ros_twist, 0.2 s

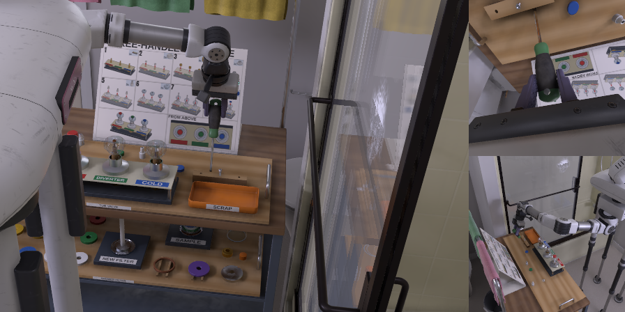R 694 -443 1017, 33 -5 -94, 16 99 0, 33. Base. Camera -644 -339 1700, 85 -10 -52, -8 -99 7

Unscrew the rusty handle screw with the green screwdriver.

twist: {linear: {x: -0.057, y: 0.006, z: 0.023}, angular: {x: 0.06, y: 0.40, z: -0.01}}
gripper: {position: 0.031}
cmd_vel: {linear: {x: 0.000, y: 0.000}, angular: {z: 0.00}}
